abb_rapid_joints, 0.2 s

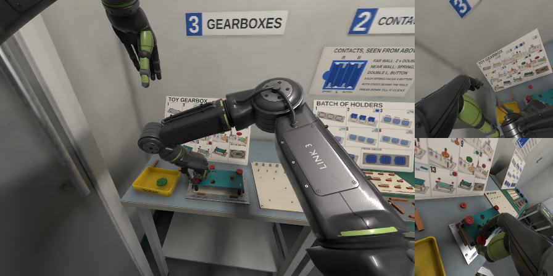R joints 119 16 -122 92 104 -104 155, 471 -165 62, -2 -2 -100, -4 -100 2, 17, tips 15 31 124, 24 62 125, 6 63 125, -10 43 56, -22 42 50. L joints 132 -10 -82 32 96 -92 27, 523 -81 390, -1 0 -100, -94 34 1, 96, tips 15 12 123, 21 -106 124, 4 -106 125, -13 -107 121, -28 -104 102. Torso joints 258. Base. Camera 105 -39 445, 79 -37 -50, -42 -91 0
T_ROB_R: MoveAbsJ [119.3,16.3,-121.7,91.6,104.0,-104.3,154.9], vmax, fine, tool0;
T_ROB_R: g_MoveTo 16.7;
T_ROB_R: Set_thumb [15.4,30.8,123.9];
T_ROB_R: Set_index [23.8,62.4,125.3];
T_ROB_R: Set_middle [6.3,62.5,124.7];
T_ROB_R: Set_ring [-10.4,43.0,55.8];
T_ROB_R: Set_little [-22.1,42.0,50.5];
T_ROB_L: MoveAbsJ [131.8,-9.8,-81.6,31.6,96.2,-91.7,26.8], vmax, fine, tool0;
T_ROB_L: g_MoveTo 96.0;
T_ROB_L: Set_thumb [14.7,12.2,123.0];
T_ROB_L: Set_index [21.4,-106.2,124.1];
T_ROB_L: Set_middle [4.1,-105.9,125.5];
T_ROB_L: Set_ring [-12.8,-107.3,121.4];
T_ROB_L: Set_little [-28.4,-104.2,102.4];
Set_torso [258.4];
Set_base [0.0,0.0,0.0];

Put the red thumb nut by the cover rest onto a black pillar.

T_ROB_R: MoveAbsJ [117.4,12.7,-124.7,79.3,117.1,-108.9,169.7], vmax, fine, tool0;
T_ROB_R: g_MoveTo 1.8;
T_ROB_R: Set_thumb [17.6,47.9,118.7];
T_ROB_R: Set_index [22.3,54.6,122.9];
T_ROB_R: Set_middle [5.9,53.4,120.9];
T_ROB_R: Set_ring [-10.5,43.3,55.8];
T_ROB_R: Set_little [-21.7,42.0,50.4];
T_ROB_L: MoveAbsJ [131.9,-9.9,-81.6,31.4,96.3,-91.7,26.7], vmax, fine, tool0;
T_ROB_L: Set_thumb [14.8,11.5,123.4];
T_ROB_L: Set_index [21.3,-105.9,124.2];
T_ROB_L: Set_middle [4.1,-106.1,125.5];
T_ROB_L: Set_ring [-12.7,-106.5,121.4];
T_ROB_L: Set_little [-27.9,-103.4,102.7];
